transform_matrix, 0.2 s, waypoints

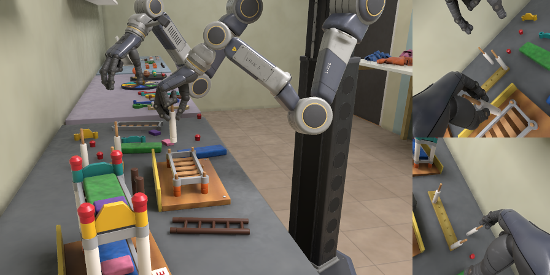R 524 -219 251, 0 -1 -100, 98 19 0, 87, tips 15 -4 124, 24 98 125, 6 98 125, -10 41 66, -21 39 60. L 467 -48 180, 2 -1 -100, -81 59 -2, 9, tips 15 -35 124, 24 -58 125, 7 -60 125, -10 -43 56, -22 -42 50. Base. Camera 929 761 426, -55 -78 -32, -82 58 -1
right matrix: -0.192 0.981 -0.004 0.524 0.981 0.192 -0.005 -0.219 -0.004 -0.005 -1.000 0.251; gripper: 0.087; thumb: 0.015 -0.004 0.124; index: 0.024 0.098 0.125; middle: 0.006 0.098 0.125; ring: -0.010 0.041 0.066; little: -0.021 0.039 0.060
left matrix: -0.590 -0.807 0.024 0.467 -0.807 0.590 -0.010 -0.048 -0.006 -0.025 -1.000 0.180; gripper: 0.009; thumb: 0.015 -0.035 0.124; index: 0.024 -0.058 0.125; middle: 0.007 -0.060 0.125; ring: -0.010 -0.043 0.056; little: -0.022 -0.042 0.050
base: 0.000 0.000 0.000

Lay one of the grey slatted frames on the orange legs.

right matrix: -0.195 0.981 -0.003 0.524 0.981 0.195 -0.006 -0.221 -0.005 -0.004 -1.000 0.252
left matrix: -0.590 -0.807 0.032 0.460 -0.807 0.590 -0.017 -0.082 -0.005 -0.036 -0.999 0.170; gripper: 0.000; thumb: 0.018 -0.053 0.117; index: 0.021 -0.047 0.121; middle: 0.006 -0.051 0.121; ring: -0.010 -0.042 0.056
